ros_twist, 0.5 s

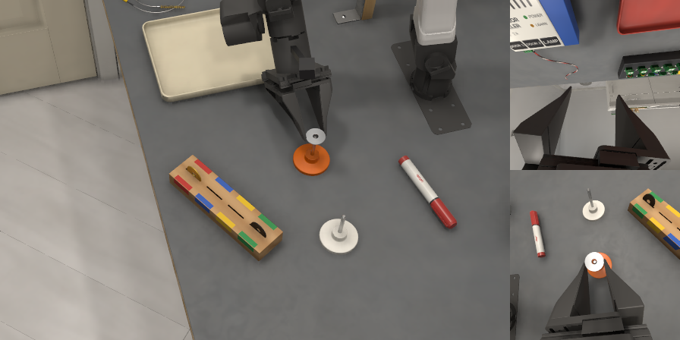R 303 -215 68, -4 65 -76, 100 4 -2, 29. L 305 296 122, 67 -3 -74, 25 95 18, 75. Camera 641 468 1106, -19 -51 -84, -96 28 4

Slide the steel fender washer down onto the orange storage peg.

right_twist: {linear: {x: 0.001, y: -0.002, z: -0.025}, angular: {x: -0.01, y: 0.00, z: 0.02}}
right_gripper: {position: 0.027}
left_twist: {linear: {x: 0.000, y: 0.000, z: 0.000}, angular: {x: 0.00, y: 0.00, z: 0.00}}
left_gripper: {position: 0.075}
